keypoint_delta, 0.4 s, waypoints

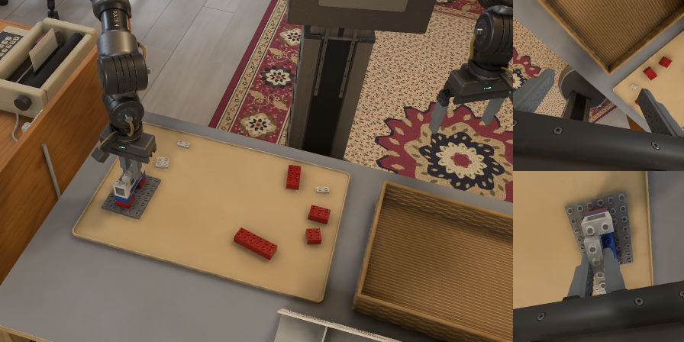R -219 997 873, -1 100 0, -95 -1 30, 14. L 460 754 833, 0 100 0, -96 0 -28, 110. Camera 1087, 5 74 67, 100 -7 0

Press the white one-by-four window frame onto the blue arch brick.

R500512501493500500507500495 L501499501
